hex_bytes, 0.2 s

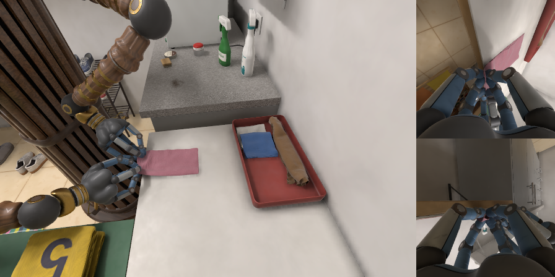R -295 585 393, 53 45 72, -32 -68 66, 5, tips 0 -13 175, 14 0 174, -1 11 173, -12 2 174. L -297 584 465, 69 66 -30, 66 -40 63, 3, tips 0 11 178, 14 -3 178, 2 -11 177, -11 2 177. Base. Camera 1419, -4 74 68, 100 5 0

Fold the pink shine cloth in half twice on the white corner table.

7EF8078018247FC848FFF8008008008008008008008008008008008007F48088028058077EAFFF800800800800800800800800800800800800800800800
